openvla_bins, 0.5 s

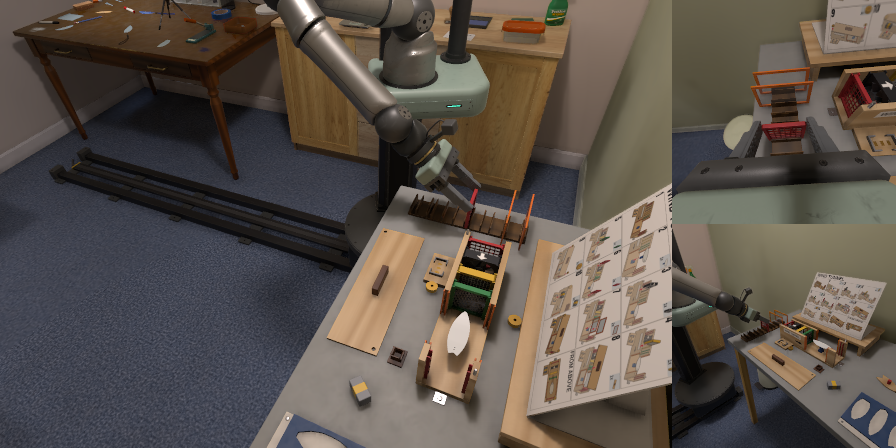R 284 -61 920, 75 65 14, -43 63 -65, 63. Base. Camera 671, -6 -73 -68

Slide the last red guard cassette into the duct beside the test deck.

123 89 85 129 134 134 141 128 128 128
